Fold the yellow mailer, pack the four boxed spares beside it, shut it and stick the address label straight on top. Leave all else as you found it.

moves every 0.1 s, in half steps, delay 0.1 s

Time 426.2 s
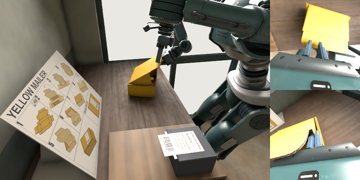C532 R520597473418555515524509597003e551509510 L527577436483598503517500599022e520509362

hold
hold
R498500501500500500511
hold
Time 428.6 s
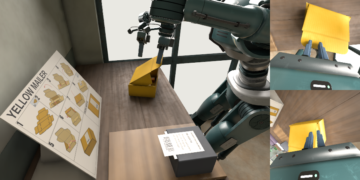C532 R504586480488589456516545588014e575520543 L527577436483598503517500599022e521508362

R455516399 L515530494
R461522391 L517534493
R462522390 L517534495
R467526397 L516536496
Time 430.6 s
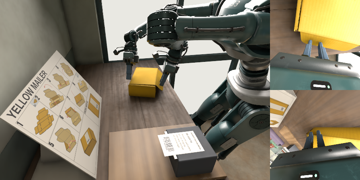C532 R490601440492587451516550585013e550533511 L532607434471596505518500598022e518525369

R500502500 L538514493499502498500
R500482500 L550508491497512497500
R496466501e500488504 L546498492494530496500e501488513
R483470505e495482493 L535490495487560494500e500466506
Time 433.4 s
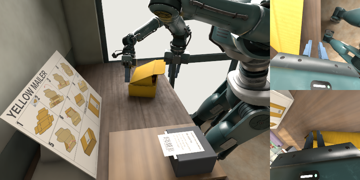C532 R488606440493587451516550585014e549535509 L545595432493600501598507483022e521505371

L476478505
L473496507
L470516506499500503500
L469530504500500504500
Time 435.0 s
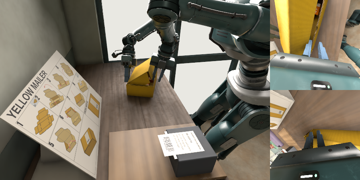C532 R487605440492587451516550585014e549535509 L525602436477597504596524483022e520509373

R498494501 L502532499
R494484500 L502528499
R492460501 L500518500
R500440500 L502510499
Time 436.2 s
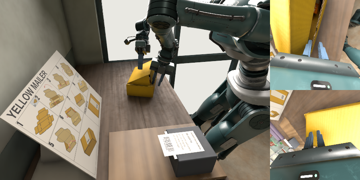C532 R506589443492587451516550585014e557521524 L525608436476597504595525483023e519513374

R508520499 L506490498
R508522499 L510478498
R504518500 L516460498
R504520500 L526448496e510462498
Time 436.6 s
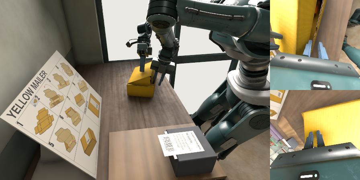C532 R507592443492587451516550585013e557522525 L526607435476597504596524483022e519512374

R504522500 L538442493e512454497
R504520499 L546448492
R502520499 L534470493
R502522499 L514490497
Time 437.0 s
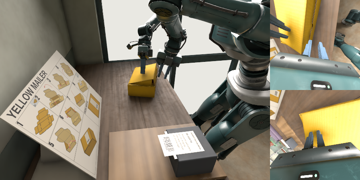C532 R508595443492587451516550585013e557524525 L534596434476597505596524483022e521504373

R502526499
R500526500
R498520501
R498512501
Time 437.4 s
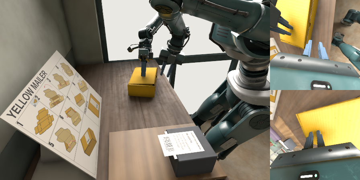C532 R509599443493587451516550585013e557526524 L535595434476597504596524483022e522503373

hold
hold
R498502501 L500496500
R498488501e499482498 L500484500e501482502
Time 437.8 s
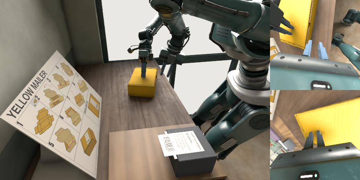C532 R509600443492587451516550585013e557526524 L535595434476597504596524483022e522503373

R498470501e499464496 L498466501e501464502
R497450499e499450498 L498452501e501452502
R500444500e500448500 L500446500e502450499
R498446501e500450500 L500448500e501452497
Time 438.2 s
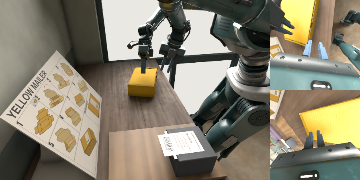C532 R509593443492587451516550585014e556520524 L535587434476597504596524483022e522496373

R500452500e500454500 L500452500e500454500
R500460500e500458500 L500458500e499458503
R500470500e499464498 L500468500e498464505
R500486500e499480498
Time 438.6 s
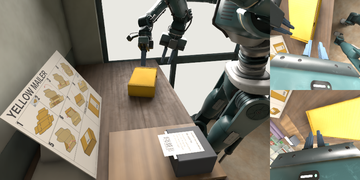C532 R509583443492587451516550585014e557510524 L535577434476597504596524483022e522486372

Re499494498 L500498500
hold
hold
hold
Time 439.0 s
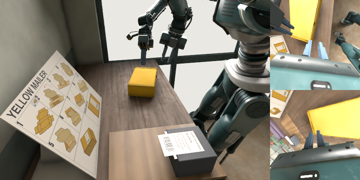C532 R509582443492587451516549585014e556508524 L535576434476597504596524483022e522484373

B499500501
B499497508
B499491521
B499485536
B498479550
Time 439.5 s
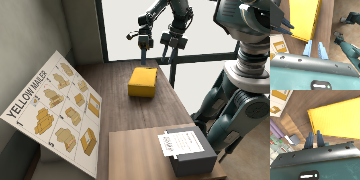C532 R509582441494587451514549586014e555507524 L536576433476597504596524486022e524484372

B498475561
B498471569
B499469574
L500500500 B499469576
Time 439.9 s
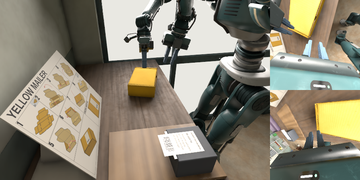C532 R510582432502587451499549587014e541507521 L538576428476597500597524502022e536484366

B498470574
B498472569
B498475561
B499479551
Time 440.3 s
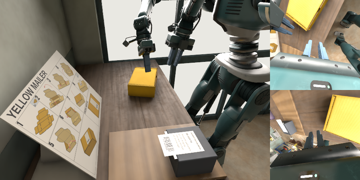C532 R514582420512587452481549585014e526507514 L542576423477597495594524522022e553484361

B499485537
B499491521
hold
hold
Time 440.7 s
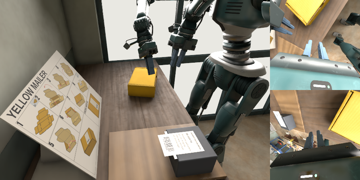C532 R517582415518587454471549582014e518507509 L544576420477597492591524533022e563484360

hold
hold
hold
R491500521508508503527 L482510460486480508500
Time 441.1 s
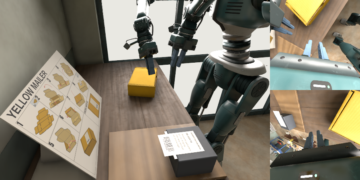C532 R517582415518587454471549582014e518507509 L544576420477597492591524533022e563484360

R480500542516518509500 L465518417473460517500
R474498554520522511500 L456522397466452522500
R476498553519522510500 L456520397464452523500
R476498553521522509500 L459520398463450521500e483514528
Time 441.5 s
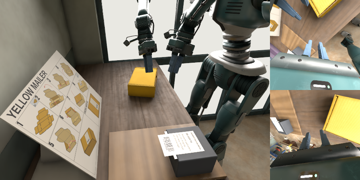C532 R514582422509591460478541589038e518501511 L538579407472592472579538547022e562485362

R476500553522522511500 L460520400463450521500e483534516
R476498553520522511500 L460518400464450523500e486566493
R479498554519522510500 L463518396464450523500e489572489
R479498554521522509500 L465518398463450521500e488564503
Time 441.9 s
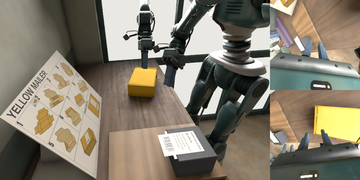C532 R509582433496596473490526596041e519494513 L530583386475576440553563558022e559492364

R477498555522520511500 L467518401463452521500e487552516
R476496553522520511500 L468518403464452523500
R479498554521522509500e502498510 L468518403464452523500
R478496552519522510500e500500511 L468516405463452521500
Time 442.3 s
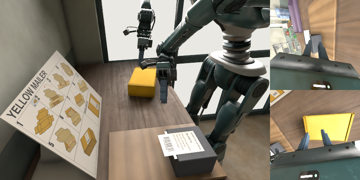C532 R504581444486598489504512599041e521488513 L523587365490555417522583552022e557504366

R481498549516520509500e500504511 L472516419469456519500e496576523
R487498531511512506500e499508509 L483512447479472513500e502560510
R494498513e499514507 L494506474490488506500e504534500
R500500504503502501500e499510503 Le503512497
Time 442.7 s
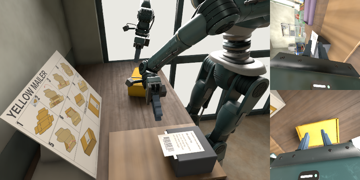C532 R500580453480598502517501599041e521489516 L517590349511535407497594535022e556517370

L499500498
hold
hold
hold
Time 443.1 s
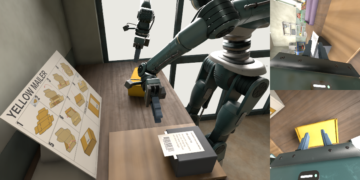C532 R500580454479598503518500598041e520490516 L517590348511534407496594534022e556519369

hold
L498500501
hold
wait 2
L494516485
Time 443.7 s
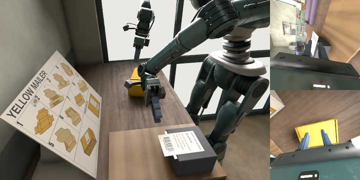C532 R500580454479598503517500598041e520490516 L517590348511534407496594534022e556519370

L491530471e509530494
L496528463e511534485
L500518463e511520480
L503514464e510510481
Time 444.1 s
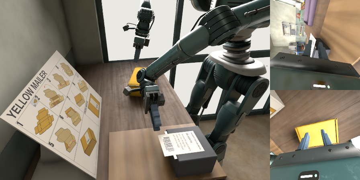C532 R500580454479598503517500598041e520490516 L516594342512534407496594534022e557524368

L504512468500500500500e511510480
L504508479e507510486
hold
hold
